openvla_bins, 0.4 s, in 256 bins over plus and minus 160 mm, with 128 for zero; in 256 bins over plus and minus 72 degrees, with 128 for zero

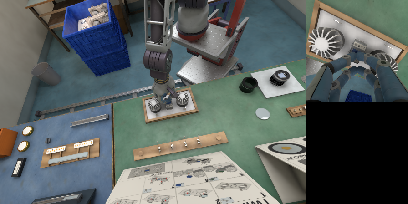R 61 -21 683, 17 47 87, -80 58 -15, 0, tips 18 -7 146, 18 5 146, -18 6 147, -18 -6 147. Base. Camera 655, -17 -46 -87

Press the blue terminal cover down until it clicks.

128 127 125 128 128 128 0 128 147 113 128 103 104 128 103 103 128 152 103 128 128 128
